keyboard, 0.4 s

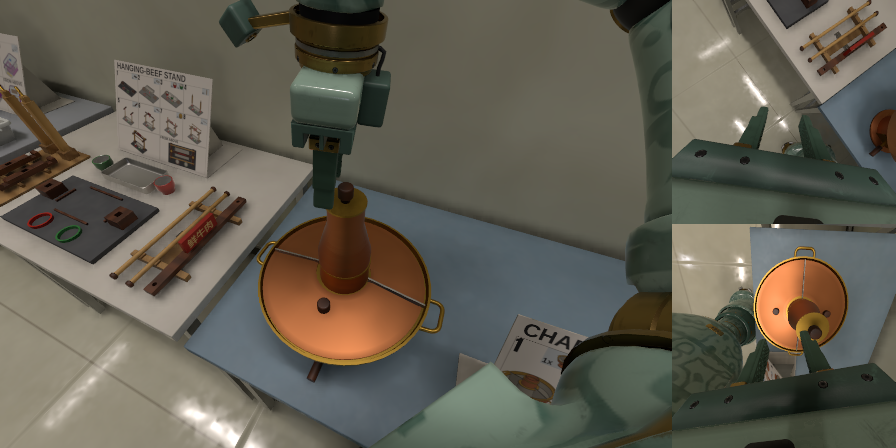R -8 195 246, -7 100 1, 15 0 99, 44. L -476 304 95, -14 88 45, 95 0 31, 44. Base. Head -28 47. Camera 627, 0 73 68, 100 0 0

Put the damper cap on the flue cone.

R> a24 r14 s53
